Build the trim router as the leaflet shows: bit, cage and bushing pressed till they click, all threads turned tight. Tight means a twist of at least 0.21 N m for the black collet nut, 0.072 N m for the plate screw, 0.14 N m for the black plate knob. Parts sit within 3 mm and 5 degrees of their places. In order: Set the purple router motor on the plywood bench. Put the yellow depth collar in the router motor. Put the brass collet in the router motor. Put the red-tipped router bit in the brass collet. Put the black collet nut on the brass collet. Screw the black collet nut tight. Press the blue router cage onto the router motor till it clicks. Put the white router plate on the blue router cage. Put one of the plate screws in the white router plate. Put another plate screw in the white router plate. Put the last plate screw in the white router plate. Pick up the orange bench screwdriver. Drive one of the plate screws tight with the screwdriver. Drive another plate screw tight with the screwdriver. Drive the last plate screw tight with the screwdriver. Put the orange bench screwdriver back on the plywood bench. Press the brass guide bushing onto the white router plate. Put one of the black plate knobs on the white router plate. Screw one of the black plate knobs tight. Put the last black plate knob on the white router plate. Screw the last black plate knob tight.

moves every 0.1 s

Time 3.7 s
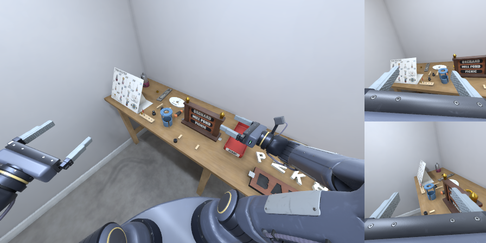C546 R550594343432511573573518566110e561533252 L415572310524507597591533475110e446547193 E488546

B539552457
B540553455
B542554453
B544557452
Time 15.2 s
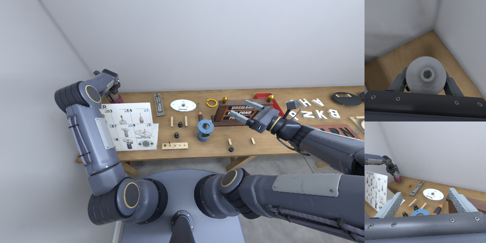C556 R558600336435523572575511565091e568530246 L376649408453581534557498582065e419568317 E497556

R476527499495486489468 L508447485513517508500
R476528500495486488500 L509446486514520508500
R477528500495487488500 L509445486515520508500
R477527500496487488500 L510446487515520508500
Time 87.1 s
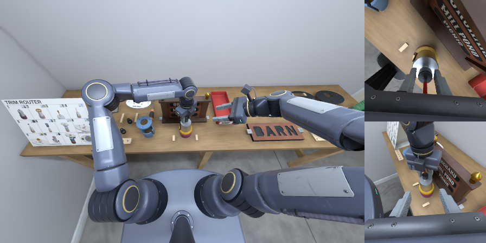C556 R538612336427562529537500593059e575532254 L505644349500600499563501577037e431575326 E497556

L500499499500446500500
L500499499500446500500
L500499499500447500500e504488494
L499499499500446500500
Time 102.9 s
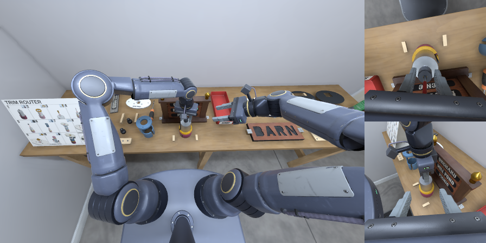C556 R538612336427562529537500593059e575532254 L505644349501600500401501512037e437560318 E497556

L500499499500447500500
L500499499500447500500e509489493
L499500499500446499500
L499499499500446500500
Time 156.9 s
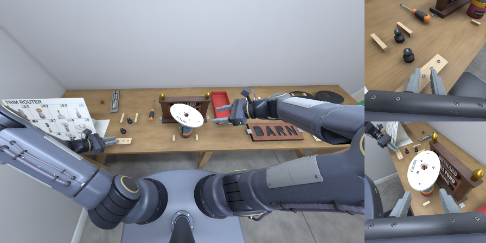C556 R538613336427562529537500593059e565529259 L399671331556564552568500427022e392560286 E497556

L505516505500500500500
L504514504
L502508502
hold
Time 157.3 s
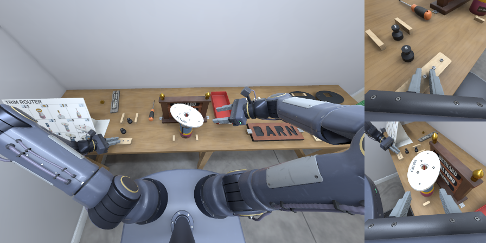C556 R538613336427562529537500593059e565529259 L400675333557564552568500426016e390564289 E497556

hold
L501501500500500501484
hold
hold
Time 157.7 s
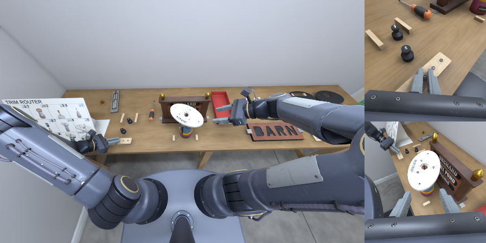C556 R538613336427562529537500593059e565529259 L400675333556564552568500426008e390564289 E497556

hold
hold
hold
L502490501
L505478504
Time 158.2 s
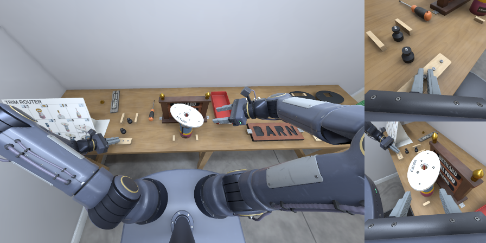C556 R538613336427562529537500593059e565529259 L401673333556565552568500427008e391563289 E497556

L513469510
L520469515
L526469516
L531468514500499499500
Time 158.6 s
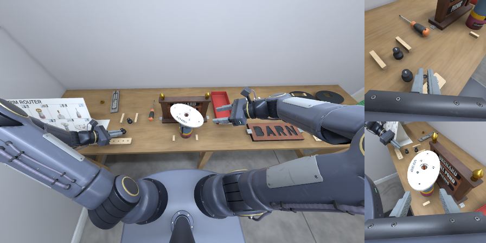C556 R538613336427562529537500593059e565529259 L410660340556564552568500427008e398553285 E497556

L537467510500498499500
L541468507500498500500
L546467507501498500500
L546467507501497500500
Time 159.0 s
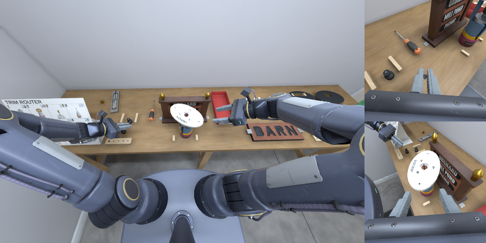C556 R538613336427562529537500593059e565529259 L427647343554564554570500429008e408542277 E497556

L545467506
L544468506500498500500
L545469507500498499500
L547469507500497499500
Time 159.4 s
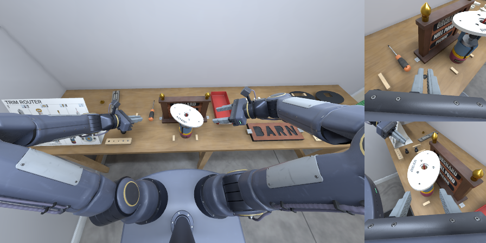C556 R538613336427562529537500593059e565529259 L446634347553564556573500432008e416535266 E497556

L547472507
L549474507500498500500
L550477507500497500500
L550479507
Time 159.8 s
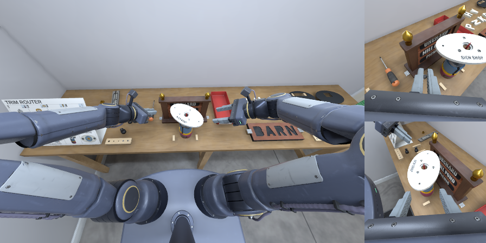C556 R538613336427562529537500593059e565529259 L467624350550565558575500434008e420533261 E497556

L551481507501498499500
L551481508501497499500
L547483507
L543484506500498500500
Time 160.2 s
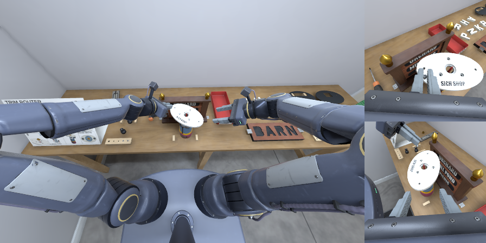C556 R538613336427562529537500593059e565529259 L487617354549564559577500437008e425532265 E497556

L543488505e532494508
L545493505500498499500e536495511
L544502505e537497515
L541510503e533500520
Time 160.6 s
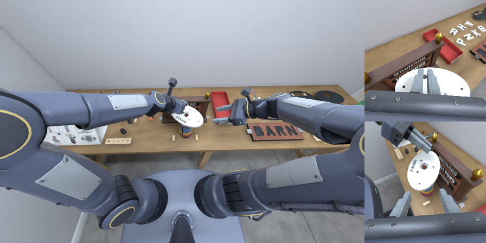C556 R538613336427562529537500593059e565529259 L505616357547564560579500438008e440530270 E497556

L531517501e521504524
R499499499 L518520500e508507526
L510517500e501507522
Le499504512
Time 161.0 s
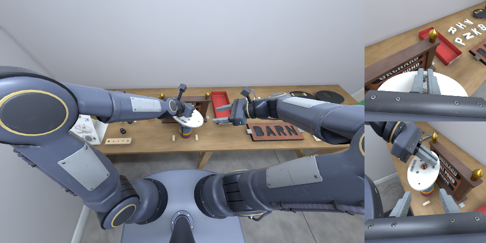C556 R538613336427562529537500593059e565529259 L512623357548564560579500438008e445532279 E497556

L500501498
hold
hold
hold
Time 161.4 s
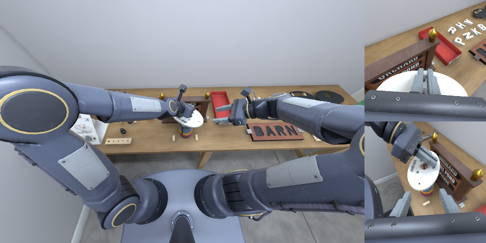C556 R538613336427562529537500593059e565529259 L512623357548564560579499438008e445532280 E497556

L499500499
L498501499
L498500499500500501500
hold
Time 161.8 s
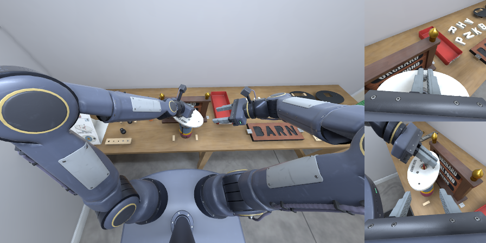C556 R538613336427562529537500593059e565529259 L512624357547564560579500438008e445532280 E497556

hold
hold
L497504499502500498500
L497505498504500496500e476510520
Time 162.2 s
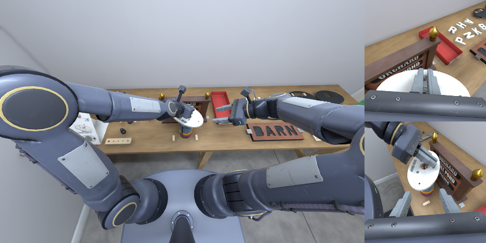C556 R538613336427562529537500593059e565529259 L511625357548563561579500438008e444533281 E497556

L497503498504500497500
L499502498
L501502498
L500503499
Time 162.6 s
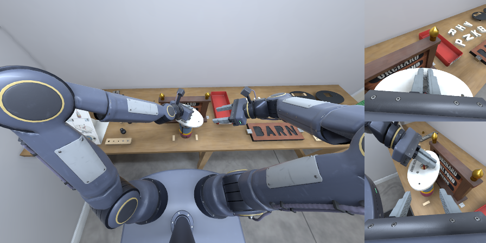C556 R538613336427562529537500593059e564529259 L511626357549560563579500438008e439535286 E497556

hold
hold
hold
L500501499
L500502499
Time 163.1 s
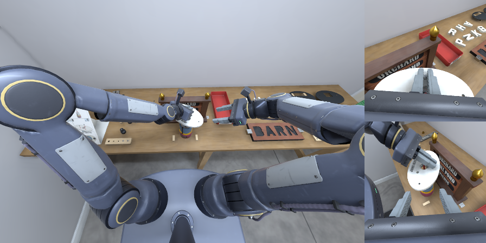C556 R538613336427562529537500593059e565529259 L511627357549560563579500438008e439535287 E497556

hold
hold
hold
hold
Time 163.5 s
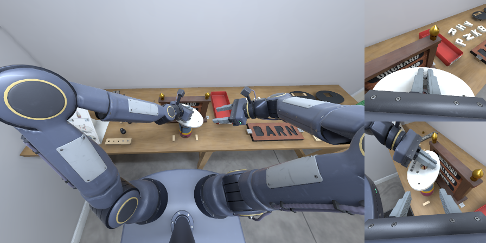C556 R538613336427562529537500593059e565529259 L511627357549560563579500438008e439535287 E497556

L499500498500500499510
L499500499500500499508
L499499499
hold
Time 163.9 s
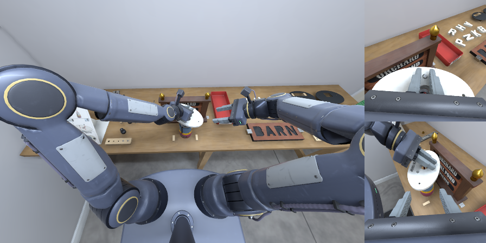C556 R538613336427562529537500593059e565529259 L511627357550560563579499438018e438536287 E497556

hold
hold
L498497496
L494493492
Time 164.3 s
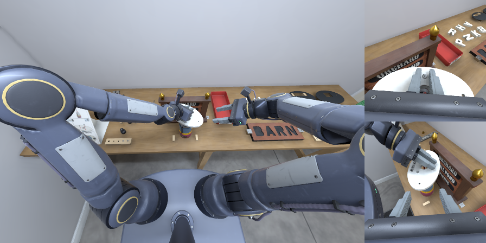C556 R538613336427562529537500593059e565529259 L511627357550560563579499438016e438536287 E497556

L491490488
L490488488
L493491491
L497496495
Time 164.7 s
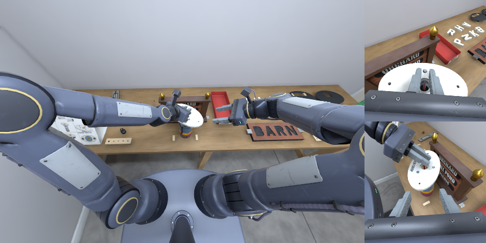C556 R538613336427562529537500593059e565529259 L508623353550560563579499438016e435533280 E497556

L499499498
hold
hold
hold
L490495497
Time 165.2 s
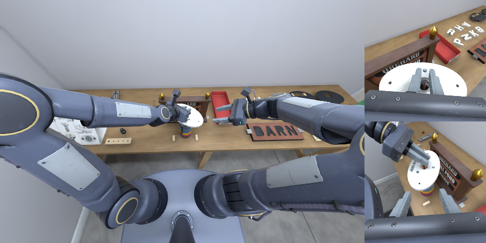C556 R538613336427562529537500593059e565529259 L507623352550560563579499438016e435533279 E497556

L478490496
L468487495
L465488494500500501506
L468495493500501501500
